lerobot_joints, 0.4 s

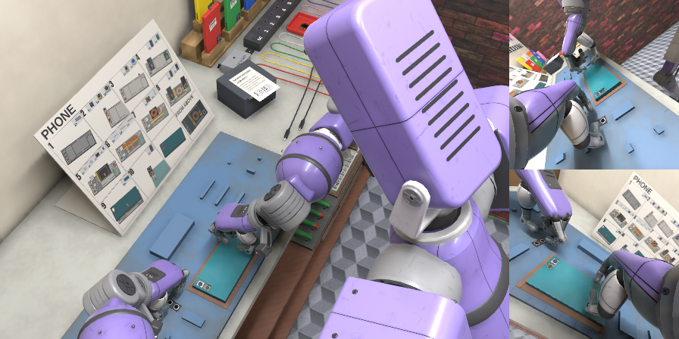R joints 79 34 -85 128 21 -95 87, 412 -36 49, 0 0 -100, 100 0 0, 7, tips 18 31 106, 18 63 108, 6 44 74, -10 40 66. L joints 90 49 -85 93 107 -54 -62, 465 124 30, 0 -2 -100, 4 100 -2, 13, tips 17 -27 106, 17 -67 108, 6 -43 75, -10 -40 66. Torso joints 444. Base. Camera 86 478 1057, 30 -55 -78, -88 -47 0
{"right_j1.pos": 79.4, "right_j2.pos": 33.6, "right_j3.pos": -85.0, "right_j4.pos": 127.5, "right_j5.pos": 20.7, "right_j6.pos": -94.8, "right_j7.pos": 87.4, "right_grip.pos": 8, "right_thumb_x.pos": 17.6, "right_thumb_y.pos": 31.0, "right_thumb_z.pos": 106.3, "right_index_x.pos": 18.1, "right_index_y.pos": 62.8, "right_index_z.pos": 107.8, "right_middle_x.pos": 5.9, "right_middle_y.pos": 43.5, "right_middle_z.pos": 73.9, "right_ring_x.pos": -10.1, "right_ring_y.pos": 40.3, "right_ring_z.pos": 66.2, "left_j1.pos": 89.6, "left_j2.pos": 48.9, "left_j3.pos": -84.9, "left_j4.pos": 92.6, "left_j5.pos": 107.2, "left_j6.pos": -54.4, "left_j7.pos": -62.4, "left_grip.pos": 14, "left_thumb_x.pos": 16.9, "left_thumb_y.pos": -26.8, "left_thumb_z.pos": 106.1, "left_index_x.pos": 17.2, "left_index_y.pos": -67.0, "left_index_z.pos": 107.7, "left_middle_x.pos": 6.4, "left_middle_y.pos": -43.3, "left_middle_z.pos": 74.6, "left_ring_x.pos": -9.8, "left_ring_y.pos": -40.0, "left_ring_z.pos": 65.8, "t1.pos": 443.8, "forward.pos": 0.0, "left.pos": 0.0, "turn_left.pos": 0.0}

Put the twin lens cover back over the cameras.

{"right_j1.pos": 79.4, "right_j2.pos": 33.6, "right_j3.pos": -85.0, "right_j4.pos": 127.5, "right_j5.pos": 20.7, "right_j6.pos": -94.7, "right_j7.pos": 87.4, "right_grip.pos": 8, "right_thumb_x.pos": 17.7, "right_thumb_y.pos": 30.9, "right_thumb_z.pos": 106.3, "right_index_x.pos": 18.0, "right_index_y.pos": 62.9, "right_index_z.pos": 107.7, "right_middle_x.pos": 5.8, "right_middle_y.pos": 43.6, "right_middle_z.pos": 73.4, "right_ring_x.pos": -10.1, "right_ring_y.pos": 40.4, "right_ring_z.pos": 66.2, "left_j1.pos": 87.7, "left_j2.pos": 46.3, "left_j3.pos": -84.3, "left_j4.pos": 87.8, "left_j5.pos": 108.8, "left_j6.pos": -57.0, "left_j7.pos": -70.1, "left_grip.pos": 14, "left_thumb_x.pos": 16.9, "left_thumb_y.pos": -26.7, "left_thumb_z.pos": 106.1, "left_index_x.pos": 17.0, "left_index_y.pos": -67.1, "left_index_z.pos": 107.6, "left_middle_x.pos": 6.4, "left_middle_y.pos": -43.5, "left_middle_z.pos": 74.0, "left_ring_x.pos": -9.8, "left_ring_y.pos": -40.1, "left_ring_z.pos": 65.7, "t1.pos": 443.8, "forward.pos": 0.0, "left.pos": 0.1, "turn_left.pos": 0.0}
